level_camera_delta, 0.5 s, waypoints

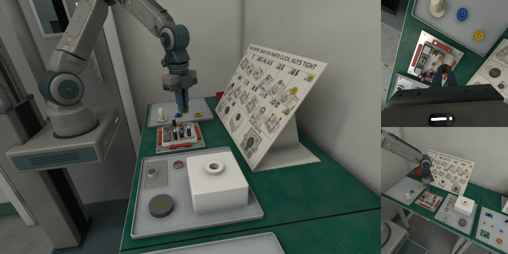R -49 274 670, 1 100 -1, 77 0 64, 12. Base. Camera 376, -4 47 88, 100 9 0

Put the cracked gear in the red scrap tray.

R522497689500500500488 B500500500
